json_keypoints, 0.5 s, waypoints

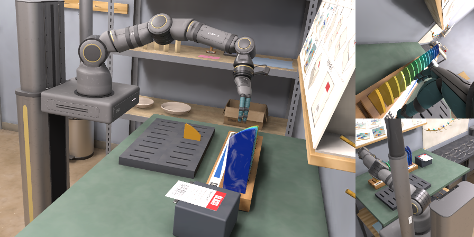R 631 -119 131, 0 -1 -100, 13 -99 1, 74, tips 12 -4 105, 18 82 106, 3 83 106. Base. Camera 704 -1255 498, -23 91 -34, 96 27 8
{"arm": {"points": [630.4, -117.9, 250.8, 624.7, -72.0, 130.5, 637.3, -165.3, 131.2], "thumb": [12.4, -4.0, 104.6], "index": [17.5, 82.4, 105.6], "middle": [3.3, 83.1, 105.6]}, "base": [0.0, 0.0, 0.000]}

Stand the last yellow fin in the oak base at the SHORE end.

{"arm": {"points": [563.3, -132.5, 235.3, 587.0, -92.5, 115.1, 539.0, -173.5, 115.6], "thumb": [12.5, -3.9, 104.7], "index": [17.5, 82.3, 105.7], "middle": [3.1, 83.6, 105.5]}, "base": [0.2, 0.1, 0.000]}
